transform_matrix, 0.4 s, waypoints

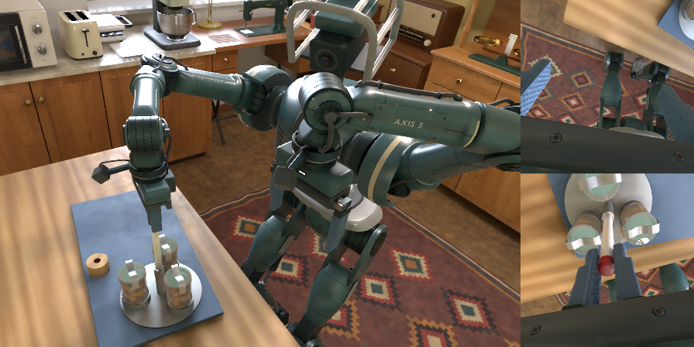R 508 -43 238, 0 0 -100, -26 -97 0, 14. L 398 242 385, 0 0 -100, 0 -100 0, 110. Base. Camera 798 526 818, -58 -57 -58, -73 68 7
right matrix: 0.966 -0.259 -0.002 0.508 -0.259 -0.966 0.005 -0.043 -0.003 -0.004 -1.000 0.238; gripper: 0.014
left matrix: 1.000 0.002 0.001 0.398 0.002 -1.000 0.000 0.242 0.001 0.000 -1.000 0.385; gripper: 0.110
base: 0.000 0.000 0.000

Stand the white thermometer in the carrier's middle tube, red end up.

right matrix: 0.966 -0.260 -0.002 0.508 -0.260 -0.966 0.004 -0.043 -0.003 -0.003 -1.000 0.223; gripper: 0.010
